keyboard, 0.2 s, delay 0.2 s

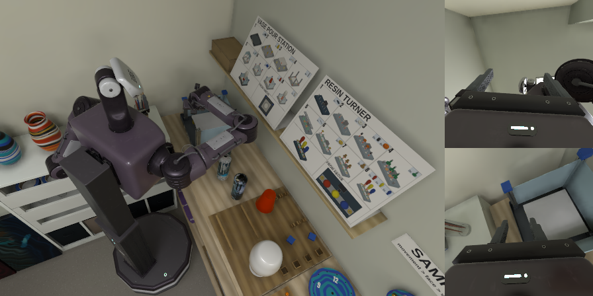R -80 941 1033, -14 77 62, 99 10 10, 46. L -327 745 826, 0 -100 0, -81 0 -59, 110. Base. Camera 1174, 7 78 63, 100 -9 0

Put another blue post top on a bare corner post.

R> d30 r2 s47 k2 e7 j1
